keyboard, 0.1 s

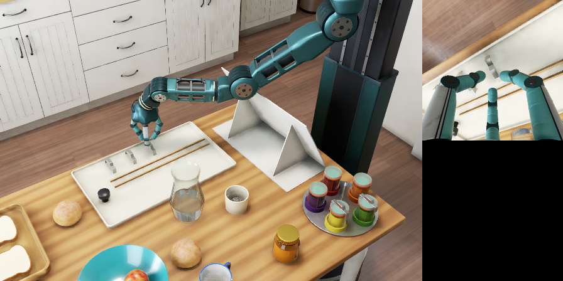R -225 1087 1289, 0 100 0, 91 0 -42, 30, tips 0 -23 153, 20 12 152, -20 12 152. Base. Camera 1155, 0 65 76, 100 0 0

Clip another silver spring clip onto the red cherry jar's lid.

> f8
